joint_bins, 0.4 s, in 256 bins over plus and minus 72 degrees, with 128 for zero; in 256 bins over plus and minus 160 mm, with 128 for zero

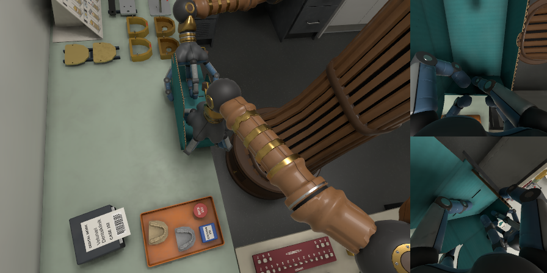R joints 68 30 -86 97 80 -78 -71, 595 -77 883, -1 80 -60, 0 60 80, 34, tips 0 -34 178, 74 0 179, 0 20 179, -84 3 179. L joints 41 73 -109 108 66 -73 115, 599 98 890, 5 -9 -100, -74 -67 2, 5, tips 0 -10 173, 34 0 132, 0 -34 132, -34 1 131. Torso joints 439. Base. Camera 744 397 1624, -19 -37 -91, -97 20 12

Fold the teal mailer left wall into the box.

128 128 128 128 128 128 128 62 128 128 128 128 128 128 128 128 128 128 128 128 115 132 125 124 126 114 138 16 128 133 131 128 128 128 128 128 128 128 128 128 128 128 128 128
